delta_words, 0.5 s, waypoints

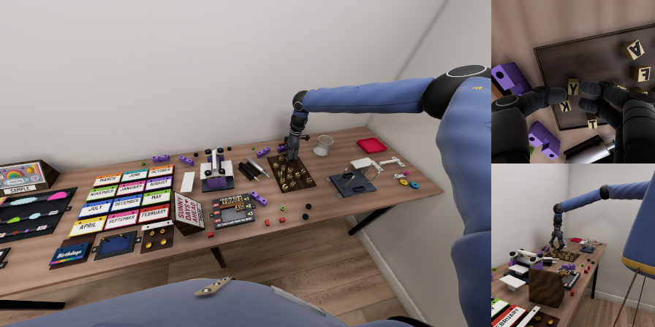R 258 710 689, 0 100 0, -1 0 -100, 18, tips 0 -21 159, 15 19 160, -15 19 160. Base. Camera 754, 0 75 67, 100 0 0

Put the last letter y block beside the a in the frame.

R left 1 down 15 close 1t500500500i500500500m500500500 B500500500
